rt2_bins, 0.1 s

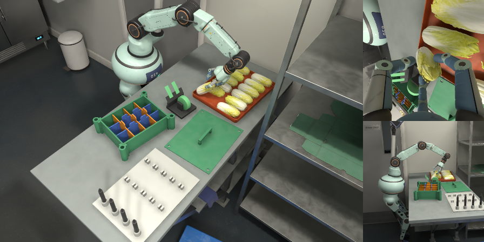R 478 16 105, -57 -12 -82, 79 -37 -49, 48, tips 0 -28 145, 30 14 146, -31 15 146. Base. Camera 1125 -1050 1152, -42 53 -74, 78 63 1

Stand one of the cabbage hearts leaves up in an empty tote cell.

0 127 127 129 130 123 128 196 128 130 128 126 126 128 130 126 128 128 128 128
